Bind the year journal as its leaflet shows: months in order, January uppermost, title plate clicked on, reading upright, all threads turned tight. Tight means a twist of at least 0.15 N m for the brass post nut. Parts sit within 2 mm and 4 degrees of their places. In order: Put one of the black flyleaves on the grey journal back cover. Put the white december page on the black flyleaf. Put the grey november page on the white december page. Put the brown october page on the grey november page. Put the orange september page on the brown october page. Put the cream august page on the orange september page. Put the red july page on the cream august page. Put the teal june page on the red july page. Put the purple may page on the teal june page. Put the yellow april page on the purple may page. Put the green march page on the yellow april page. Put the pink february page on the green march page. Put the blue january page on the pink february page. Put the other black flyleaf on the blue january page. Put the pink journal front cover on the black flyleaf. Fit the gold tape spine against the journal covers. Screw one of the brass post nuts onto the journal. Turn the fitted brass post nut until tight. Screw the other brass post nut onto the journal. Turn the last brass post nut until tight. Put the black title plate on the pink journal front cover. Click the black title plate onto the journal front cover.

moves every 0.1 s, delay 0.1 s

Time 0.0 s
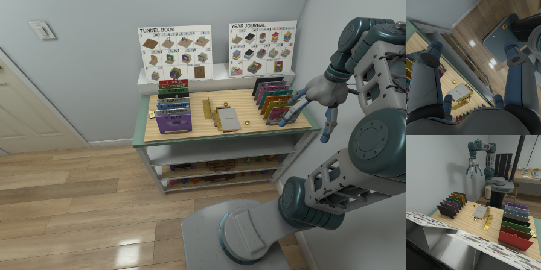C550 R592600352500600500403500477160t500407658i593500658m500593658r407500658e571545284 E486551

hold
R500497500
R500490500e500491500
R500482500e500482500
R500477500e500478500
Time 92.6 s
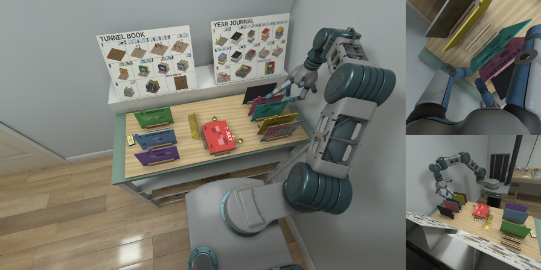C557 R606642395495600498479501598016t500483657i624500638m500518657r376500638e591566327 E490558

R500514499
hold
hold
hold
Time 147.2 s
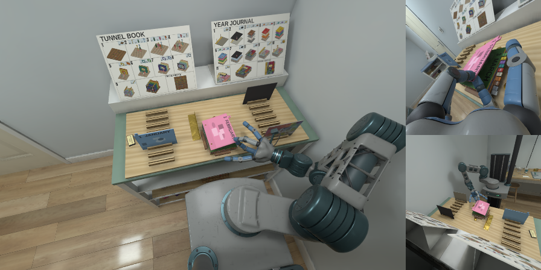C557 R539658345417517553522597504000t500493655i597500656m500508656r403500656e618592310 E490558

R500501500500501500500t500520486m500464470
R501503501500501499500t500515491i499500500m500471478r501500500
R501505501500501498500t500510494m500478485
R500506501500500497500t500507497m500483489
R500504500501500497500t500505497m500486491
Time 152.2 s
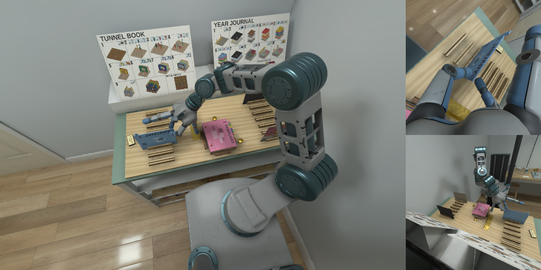C557 R468646353443581487478500598009t500486658i624500638m500515658r376500638e548557322 E490558

Rt500506500m500494500
Rt500506500m500494500
Rm500494500
R501498500t500502499m500498499
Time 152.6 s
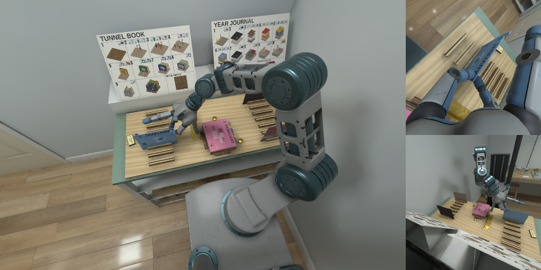C557 R468646354443581487478500598000t500492659i624500638m500511659r376500638e548557322 E490558

R504490501t500512492i497500502m500482488r502500501
R509482502500500501500t500522484i493500506m500468475r505500504
R521477505499500503500t500528479m500460465r507500506
R533478507498501505500t500526480i493500505r507500505
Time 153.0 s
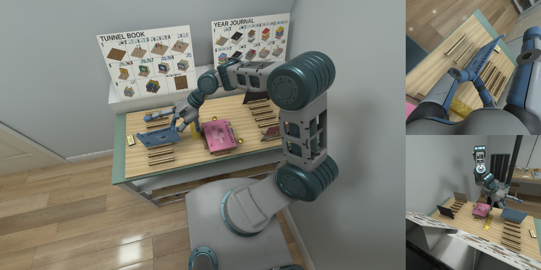C557 R472640355441580487479500598000t500494656i619500643m500509657r380500642e553554320 E490558

R546490505495502508500i493500505r507500505
R553502500491503511500i493500505r507500505
R553505492486506513500i493500505r507500505
R548503484483508513500i493500505r507500505e533512504
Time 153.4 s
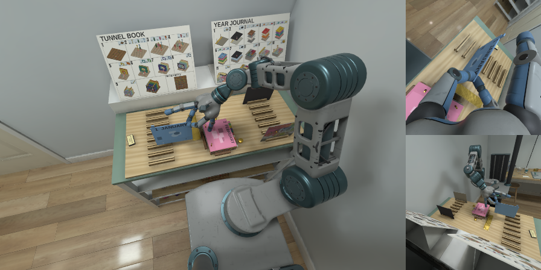C557 R493638354429568482484509598000t500494656i611500648m500509657r388500648e566555319 E490558

R542501480481509512500i493500504r507500505e531513504
R539501479480510511500t500525481i493500504r507500504e530513504
R535502482480511510500i492500504r508500504e529515503
R533503485481512510500i492500504r506500503
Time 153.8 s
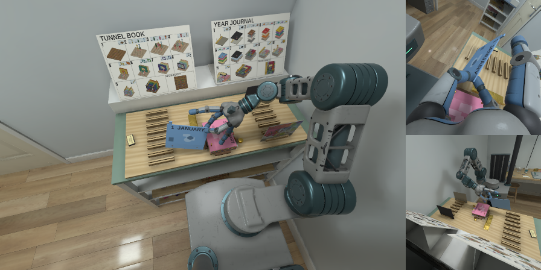C557 R509637345416550478496533594000t500494656i603500653m500509657r397500653e579560319 E490558

R531504489482514509500r506500503
R529506494482515508500
R527507497483516507500
R525508499484517506500
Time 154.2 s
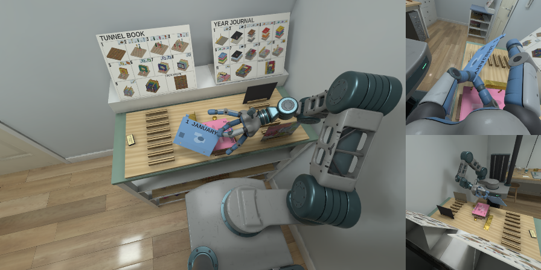C557 R522639342407534488510557582000t500494656i597500656m500509657r402500655e591566319 E490558

R523509502484517505500
R522509504484517505500
R520509504485517505500
R518510503485517505500e519513487
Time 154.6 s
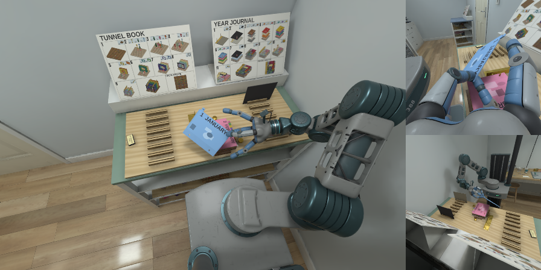C557 R531642344403525506523575562000t500494656i597500656m500509657r402500656e602571316 E490558

R516510502484517505500e517512487
R514510501483516506500
R512511502483516506500
R510511500484515506500
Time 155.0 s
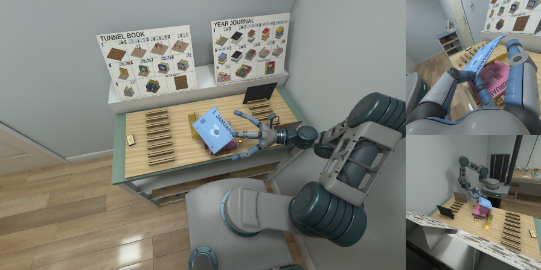C557 R537647345405521524528590535000t500494656i597500656m500509657r402500656e609577312 E490558

R507510498485513507500
R505509498486512507500
R502508498488510506500
R501506498490508505500
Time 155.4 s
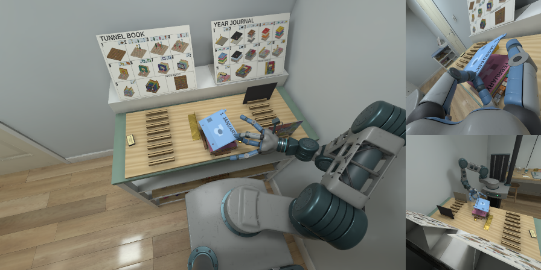C557 R540651345409517537523597510000t500494656i597500656m500509657r402500656e614582310 E490558

R500504499494504503500
hold
hold
R500499499
hold
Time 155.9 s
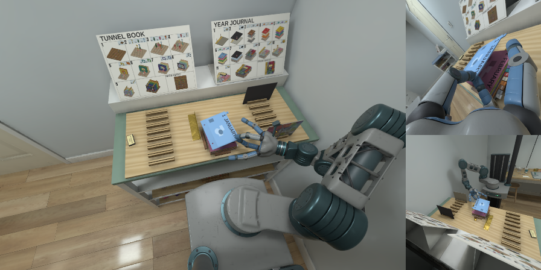C557 R540652345410517539520598504000t500494656i597500656m500509657r402500656e615583310 E490558

R499502500501502500500
R499504500502505500500
R499505500502506500500
R499505499502506500500
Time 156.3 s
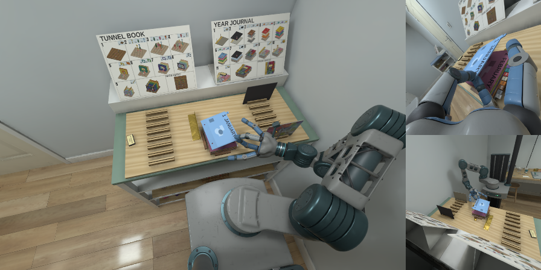C557 R540653345411516543521598505000t500494656i597500656m500509657r402500656e616586310 E490558

R499506500
R499506500
R500505500
R500505500
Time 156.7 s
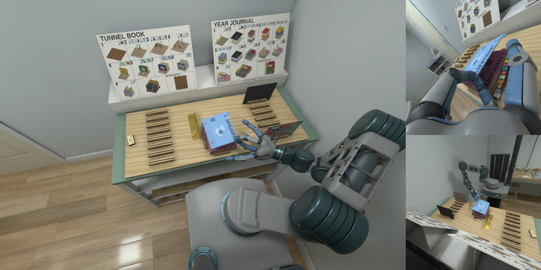C557 R539656345413516547521598506000t500494656i597500656m500509657r402500656e616589310 E490558

R500505500t500525482m500461465
R500504500
R500503500
hold
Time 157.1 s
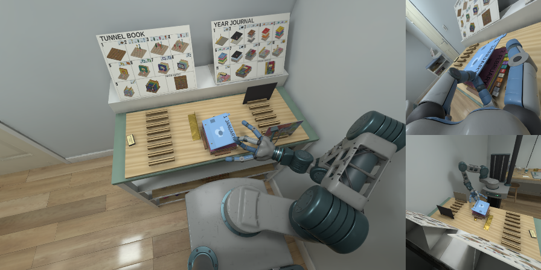C557 R539658345413516547521598506000t500494656i597500656m500509657r402500656e617591310 E490558

hold
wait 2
R500501501t500520487m500466473r501500501
R500502501t500515491i498500501m500473480r502500501
R500503501501500498500t500511494i499500501m500479486
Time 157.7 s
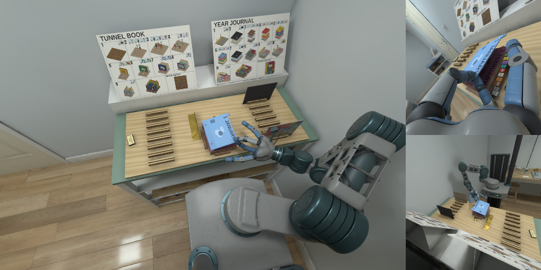C557 R539658345413516547521598506000t500494656i597500656m500509657r403500656e617591311 E490558

R500504500501500496500t500508496m500483489r501500500
Rt500507496m500485491
Rt500506497m500487492r499500499
Rt500505498i501500499m500489494
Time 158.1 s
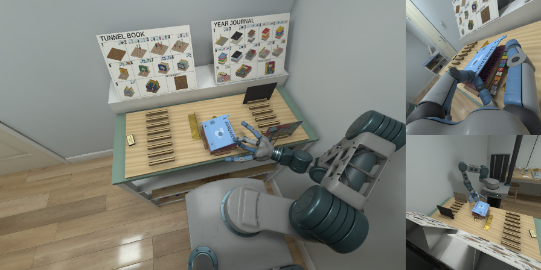C557 R539659345414518547524597506000t500492657i596500657m500509657r404500656e616590311 E490558

Rt500504498m500490494
Ri502500499m500491495r498500500
Rt500504498i503500499r497500499
Ri504500498m500491495r496500498
Ri504500498m500492496r496500498
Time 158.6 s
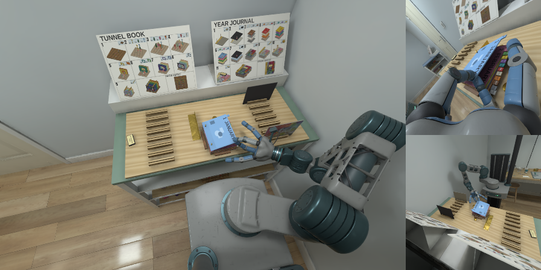C557 R539659345414518547524597506000t500492657i599500655m500510657r401500655e616590311 E490558

Ri504500498r496500498
Rt500502499i502500499m500495497r498500499
R500500500499500498500t500501500i499500501m500499499r501500501
R500499501497500495500t500498500i497500501m500501500r503500501
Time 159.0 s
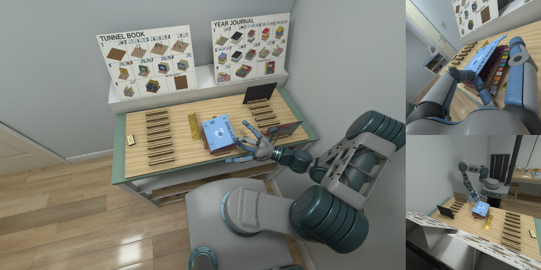C557 R539660345414520547525597506000t500492658i602500654m500510657r398500654e616589311 E490558

R499499501495500490500t500496500m500503500e484468496
R500498500494500487500t500492500i502500499m500506500r499500499e476459488
R503498497493501487500t500491500i513500493m500508500r487500493
R506498495493501488500t500494500i515500491m500506500r485500491e478462479
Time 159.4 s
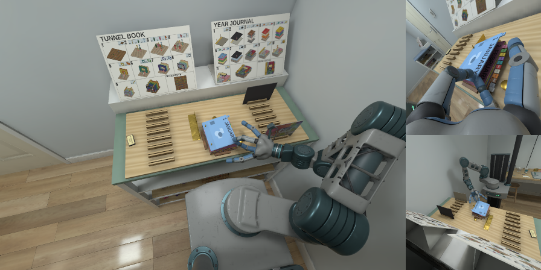C557 R540660345419537545541591497012t500485658i604500653m500516658r397500653e608575307 E490558

R508498494494500489500i514500490m500503500r486500491e479468478
R509498493495499491500i509500493r490500493e484474478
R508499494495499492500i506500495r493500495e485477481
R503495499496498490500i506500495m500499500r494500495e477475482
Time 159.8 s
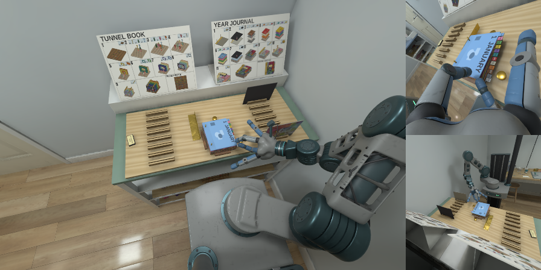C557 R544660342425552541553584490018t500482658i618500644m500519658r382500644e600563298 E490558

R491483510499494483500i506500495m500498500r495500495e456464474
R481472520501490478500r495500496e446461467
R478468524502488476500i503500497e453468468
R482468525502487476500e467478475
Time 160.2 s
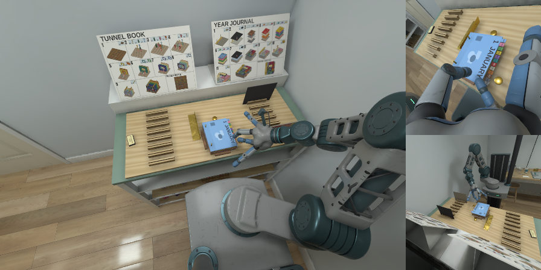C557 R538650348438572532575566498016t500482658i623500639m500518658r377500639e582549287 E490558

R486469525502486477500e480485486
R488471524502486478500
R493474525501485478500
R498475524500484478500
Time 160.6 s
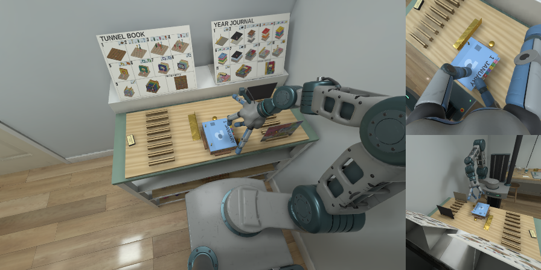C557 R534638359459588523591537517016t500482658i624500638m500517658r376500638e575545284 E490558

R503477523500483479500
R509479523499482480500
R516482523498481480500
R524485523497480481500
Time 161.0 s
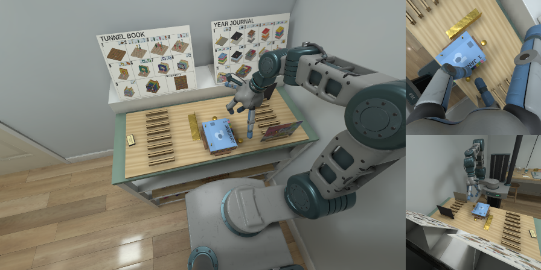C557 R538628368482597514591511541016t500482658i624500638m500517658r376500638e572545293 E490558

R533488522496479483500
R542491521495478485500
R550495520493478486500
R556499519491478487500
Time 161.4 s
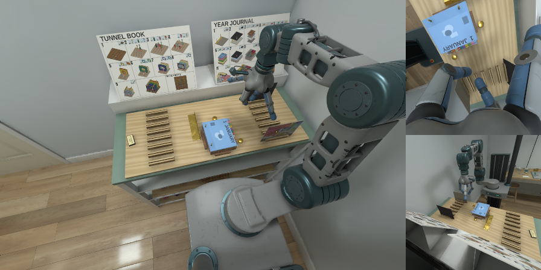C557 R556623377501600505574496567016t500482658i624500638m500517658r376500638e570546304 E490558

R559502518491478489500
R561504519491479491500
R561505520491478491500
R559506523492477492500
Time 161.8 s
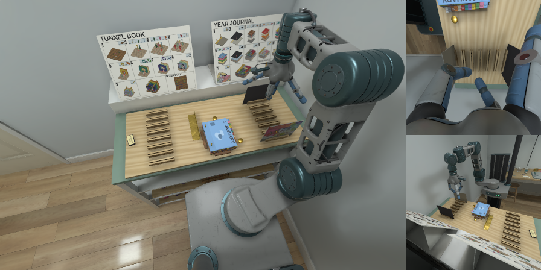C557 R581623384513599495549499587016t500482658i624500638m500517658r376500638e569549319 E490558

R556507526492476493500
R552508532493475495500
R542509541495475500500
R528511549498475505500
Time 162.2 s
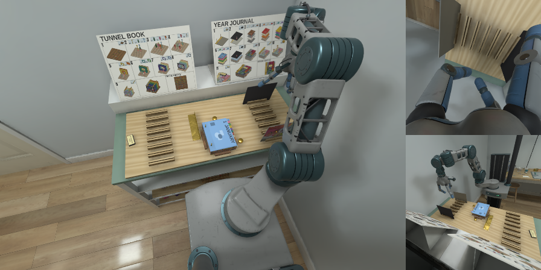C557 R602625398518598492515505599016t500482658i624500638m500517658r376500638e568556340 E490558

R510513554501477510500
R496515555502480514500
R491519550503484514500
R493525539503488511500
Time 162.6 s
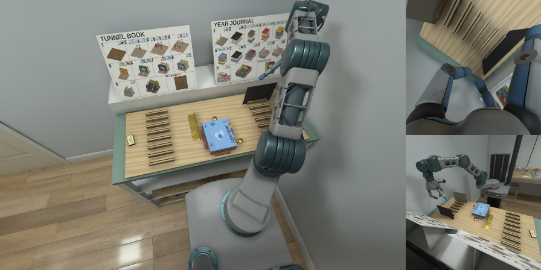C557 R600631420501600497486503599016t500482658i624500638m500517658r376500638e572571359 E490558

R499531521502493507500
R502533507
R502529501
R503521500
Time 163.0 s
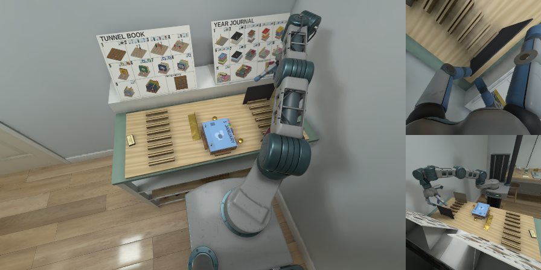C557 R599643426495600499480500598016t500482658i624500638m500517658r376500638e575588365 E490558

R501512500
R500504500500499500500
R501500499
hold
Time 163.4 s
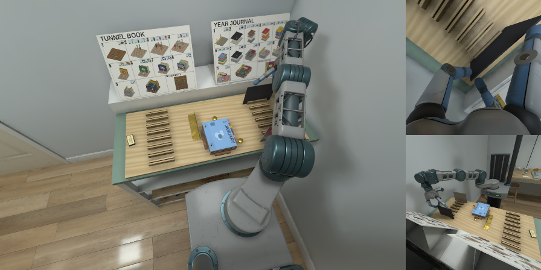C557 R599646426495600499479500598016t500482658i624500638m500517658r376500638e576591365 E490558

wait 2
Rt500503500m500497500
Rt500505500m500494500
Rt500505500
Rt500506500m500494500
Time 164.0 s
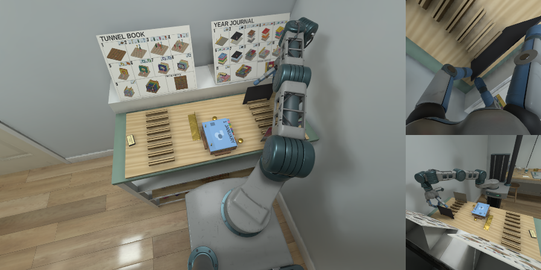C557 R600646426495600499479500598010t500485658i624500638m500514658r376500638e576591365 E490558

Rt500506500m500494500
Rt500506500m500494500
Rt500502499m500497499
R496496499500500499500i499500501r501500501
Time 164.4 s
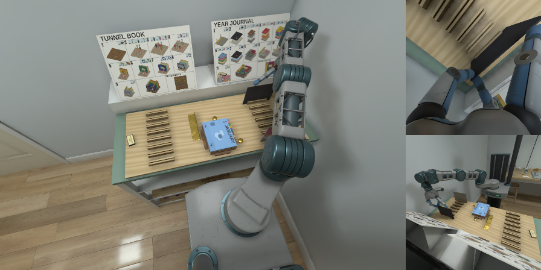C557 R600646426495600499479500598000t500491659i624500638m500510659r376500638e576591365 E490558

R491491499500500498500
R485484497501499497500i498500501m500498498r502500501
R480480496501500496500i499500501r501500501
R475477494501500496500i499500501r502500501e479473493
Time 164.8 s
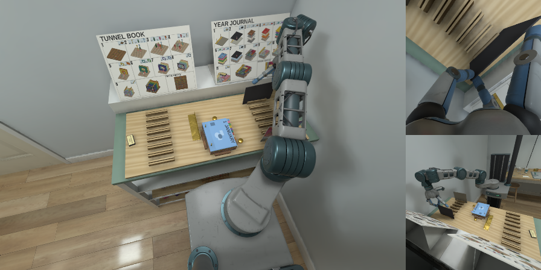C557 R595641425498600500479500598000t500490658i622500640m500509658r378500639e571584363 E490558

R470477493501500496500i498500502r502500502
R467479493500500495500
R467481491500500494500i499500500
R466485492500500495500
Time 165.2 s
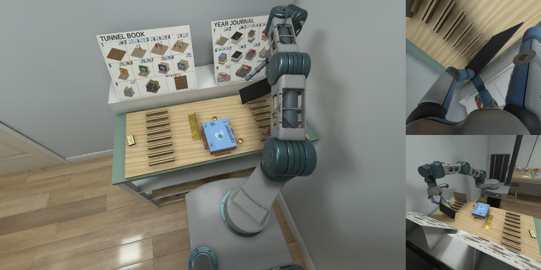C557 R583631423505600501479500598000t500490658i621500641m500510658r379500641e561573359 E490558

R468489492500500496500
R473493494500500497500i500500501r499500499
R479495495500500497500
R487497497
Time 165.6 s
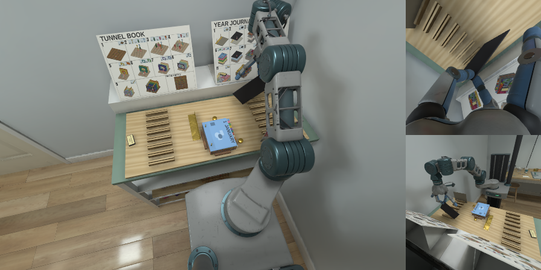C557 R570627420511599502479500598000t500490658i621500641m500509658r379500641e554568355 E490558

Rr501500501
R500500499500500500500i501500499
hold
R500500500r499500499
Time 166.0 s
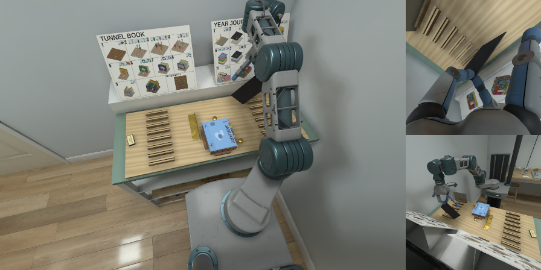C557 R568626419512599503479500598000t500490658i621500641m500510658r380500641e553568355 E490558

hold
R497494500500500499500t500509495m500486492r499500499
R492484498501500498500t500518489i497500502m500472481r502500502
R490478498502500493500t500527481i494500505m500461467r506500505
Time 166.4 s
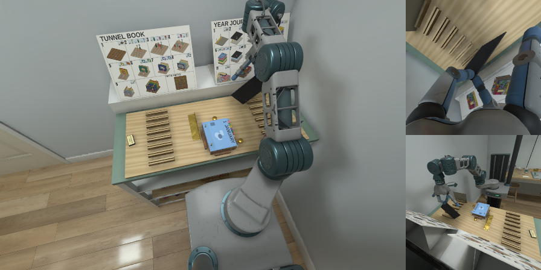C557 R567625419513599503479500598000t500491657i621500641m500508657r379500641e550564354 E490558

R495478499503500486500t500526481i493500505m500461467r507500505
R501486499504501481500i493500505m500462467r507500505
R507495497506502478500i493500505r507500505e480487488
R509497489508507484500i493500505r507500505e498485475
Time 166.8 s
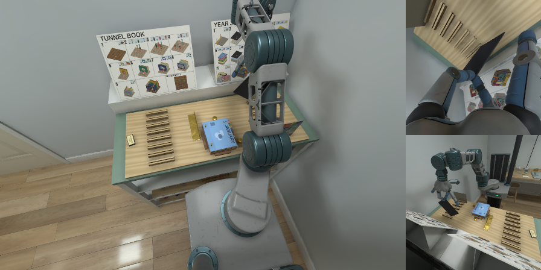C557 R567617419533594508480499598000t500492656i614500646m500507657r386500646e540556350 E490558

R501494478512513496500i493500505r507500505e514480462
R493492471513516506500i493500504r507500505
R490491469512516512500i493500504
R488492472511515516500
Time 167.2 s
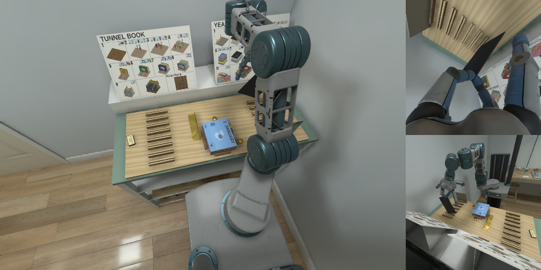C557 R566615410539591516499483599000t500492656i606500652m500507657r394500652e547548333 E490558

R487492473511514518500i494500503r497500498
R488492472510514519500
R488492472509513519500
R487494473509513519500i497500501r497500498
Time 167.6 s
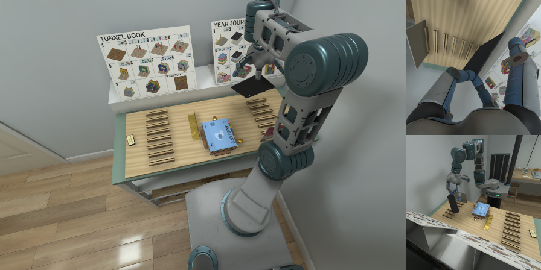C557 R560612399521595525525470592000t500492656i600500655m500507657r393500651e560544312 E490558

R487495474508513520500
R488497473506513521500
R488499473504513522500
R488502474502513522500
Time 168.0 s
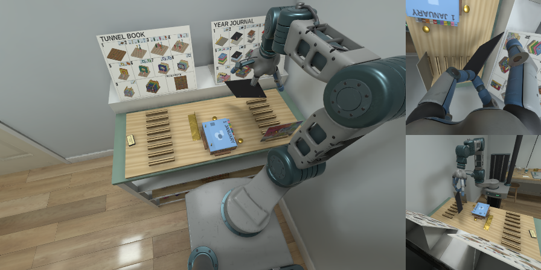C557 R554611388500594534551470581000t500492656i597500656m500507657r391500650e569543293 E490558

R489504475501513522500
R491507476499512522500
R492509476497511522500e509499482
R493511478495510523500
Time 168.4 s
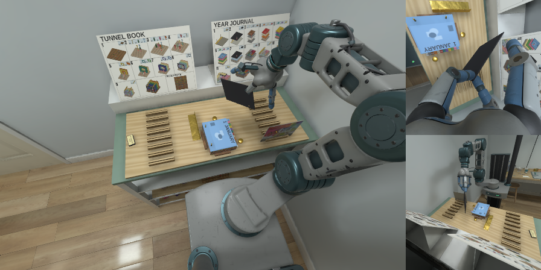C557 R549613377479590537572489568000t500492656i597500656m500507657r390500650e573543282 E490558

R494513479494509523500
R495515481492509522500
R496517483491508522500
R497518484491507522500
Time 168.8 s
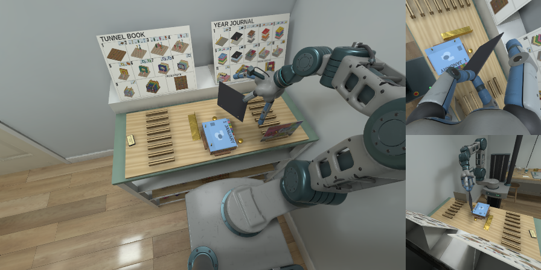C557 R545619368456583534580519556000t500492656i597500656m500507657r390500650e575543281 E490558

R498518485490507522500
R499519486489506522500
R499520487489506522500
R499521487489506522500
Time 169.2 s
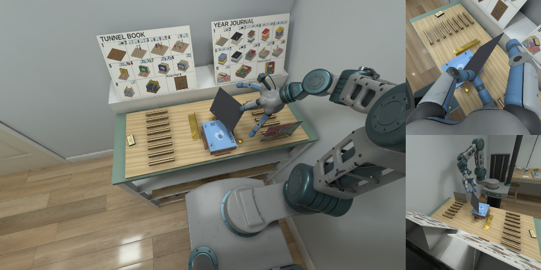C557 R543626362434570528574552543000t500492656i597500656m500507657r390500650e581544290 E490558

R498521486489505521500
R498522486489505521500
R498523486489506521500
R498524485490507521500
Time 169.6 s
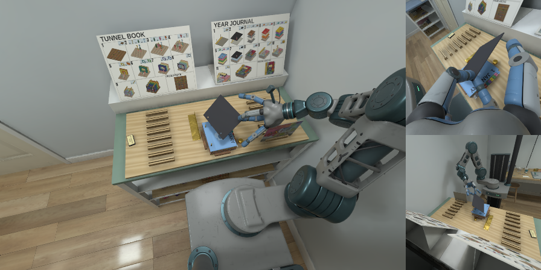C557 R542635356417550525556579527000t500492656i597500656m500507657r390500650e595552304 E490558

R498525484491508521500
R497526483492508520500e540547520
R498526484493508518500e536553513
R498524485495509514500e530549506
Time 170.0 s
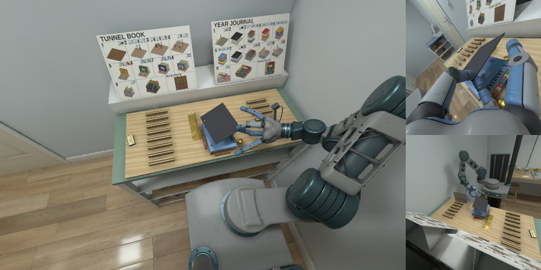C557 R540645349409527531531594511000t500492656i597500656m500507657r390500650e611572313 E490558

R499522488498510509500
R499515492499507505500
R499506497500503502500
R500501500
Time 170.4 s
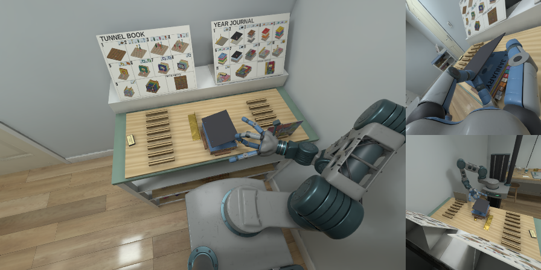C557 R540652345410516541520598505000t500492656i597500656m500507657r390500650e618584313 E490558

R500500500
hold
R499503499500501499500
R499508498500502498500
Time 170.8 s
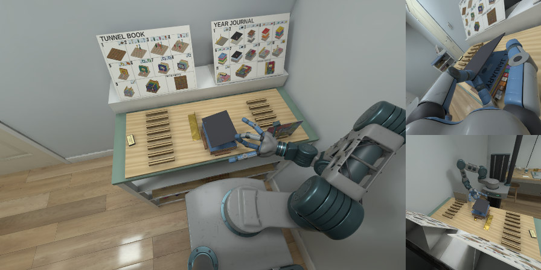C557 R540653345410516541520598505000t500492656i597500656m500507657r390500650e618584313 E490558

R499510498
R500508500
R500506501
R500505500
